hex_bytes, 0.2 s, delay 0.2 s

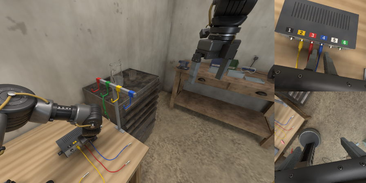R 239 154 339, 0 100 0, 96 0 29, 110. L -291 578 390, -38 88 29, 60 0 80, 20. Base. Camera 635, 0 53 85, 100 0 0

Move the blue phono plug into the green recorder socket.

8008008008008008000008067FC853800800800D26800800800
